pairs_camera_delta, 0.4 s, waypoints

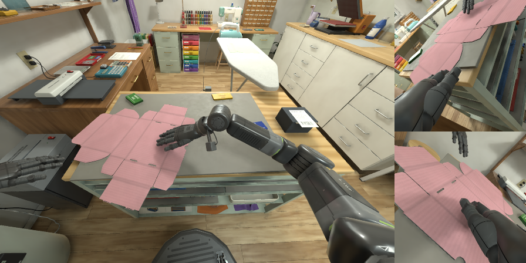R -63 75 556, -16 65 74, -98 -17 -6, 28, tips 55 104 74, 27 143 97, 4 151 106, -18 145 97, -39 121 88. L -551 184 440, 4 61 79, -65 62 -45, 29, tips 55 -104 75, 27 -143 97, 4 -153 102, -18 -145 97, -40 -121 88. Base. Head -9 39. Camera 468, 3 -67 -74

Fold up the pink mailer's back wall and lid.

R: position x=+2 y=+12 z=+15 rotation rx=-0.1 ry=-0.5 rz=-0.6 grip=+1 index index_x=+0 index_y=-1 index_z=+1 middle middle_x=+0 middle_y=+3 middle_z=-4 ring ring_x=+0 ring_y=-1 ring_z=+1 little little_x=-1 little_y=+2 little_z=-3 | L: position x=+8 y=+9 z=+11 rotation rx=+0.0 ry=-0.5 rz=-0.4 grip=-1 thumb thumb_x=+0 thumb_y=+0 thumb_z=+0 index index_x=+0 index_y=+0 index_z=+0 middle middle_x=+0 middle_y=+0 middle_z=+0 ring ring_x=+0 ring_y=+1 ring_z=+1 little little_x=-1 little_y=-2 little_z=-3 | base forward=+0 left=+0 turn_left=+0.0
